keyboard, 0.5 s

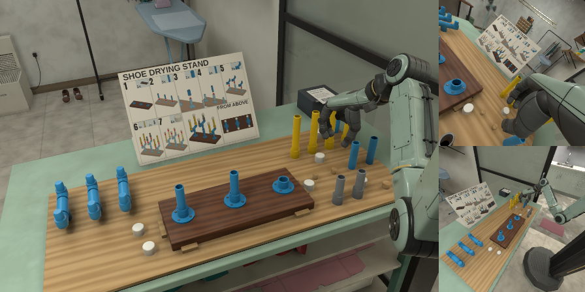R 290 551 849, -5 100 5, -59 -7 80, 36, tips 20 29 149, 31 84 150, 8 84 150, -13 49 79. Base. Camera 695, -3 55 83, 100 6 0

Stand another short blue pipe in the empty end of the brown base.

> d62 f17 w27 e1
